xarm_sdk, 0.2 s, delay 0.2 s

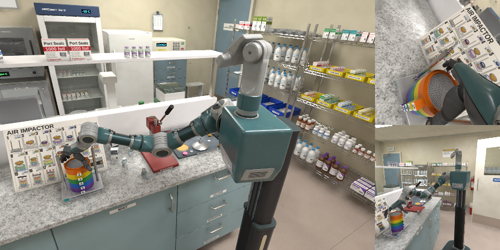R 712 -255 145, -3 0 -100, 85 -52 -2, 96, tips 15 -33 110, 21 127 109, 4 128 110, -13 127 108, -29 120 89. Base. Camera 370 620 789, -17 -88 -45, -99 16 5
arm.set_servo_cartesian([711.7, -254.8, 145.3, -178.8, 1.0, 58.5])
arm.set_gripper_position(850)
arm.move_thumb(15.1, -33.3, 109.5)
arm.move_index(21.4, 127.4, 109.1)
arm.move_middle(4.4, 127.9, 110.1)
arm.move_ring(-12.8, 127.4, 108.1)
arm.move_little(-29.3, 120.2, 89.1)
base.move(0.0, 0.0, 0.0)

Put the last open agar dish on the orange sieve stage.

arm.set_servo_cartesian([714.3, -245.9, 180.3, -178.8, 1.0, 58.5])
arm.move_thumb(15.0, -20.7, 117.8)
arm.move_index(21.2, 111.5, 121.0)
arm.move_middle(4.4, 112.1, 122.0)
arm.move_ring(-12.6, 112.6, 118.5)
arm.move_little(-27.9, 107.7, 99.1)
